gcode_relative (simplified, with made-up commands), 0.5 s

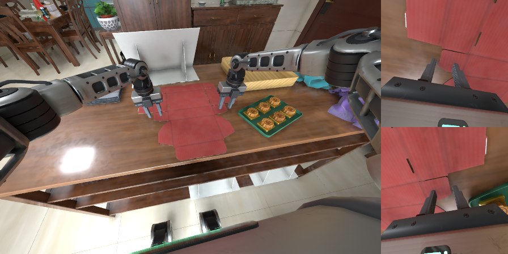R 554 -280 22, 0 9 -100, -2 -100 -9, 40. L 562 61 27, 0 -8 -100, -2 -100 8, 40. Base. Head -12 50. Camera 115 -15 440, 63 -13 -77, -20 -98 0

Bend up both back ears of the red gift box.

T1 G91 G1 X0.1 Y0.1 Z-9.8
T2 G91 G1 X-0.9 Y-0.1 Z-12.5
